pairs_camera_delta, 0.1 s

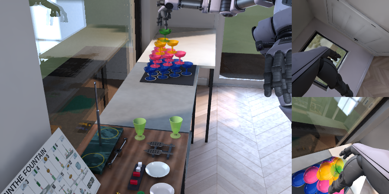R 102 -433 1877, 1 90 45, -32 -42 85, 94, tips 15 -8 124, 26 102 125, 5 101 125, -11 40 66, -27 38 59. L 285 -5 656, 0 99 -17, 60 14 79, 96, tips 15 12 123, 26 -105 124, 5 -106 125, -16 -106 122, -40 -102 103. Base. Camera 762, -1 -90 -44

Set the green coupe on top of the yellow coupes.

R: position x=-18 y=+19 z=-45 rotation rx=-0.4 ry=+0.0 rz=+0.0 grip=+1 thumb thumb_x=+0 thumb_y=+0 thumb_z=+0 index index_x=+0 index_y=+0 index_z=+0 middle middle_x=+0 middle_y=+0 middle_z=+0 ring ring_x=+0 ring_y=+0 ring_z=+0 little little_x=+0 little_y=+0 little_z=+0 | L: position x=+0 y=+0 z=+0 | base forward=+0 left=+0 turn_left=+0.0
